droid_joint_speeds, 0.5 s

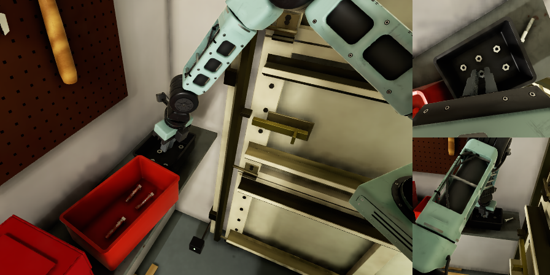R joints -19 56 15 95 -48 16 -136, 753 174 57, 28 14 -95, 44 -90 0, 15. Torso joints 628. Camera 170 347 584, 69 -36 -63, -43 -90 6

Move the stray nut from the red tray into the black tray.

[-0.06, 0.11, -0.09, -0.05, -0.04, -0.09, 0.06, 1.00, 0.000]
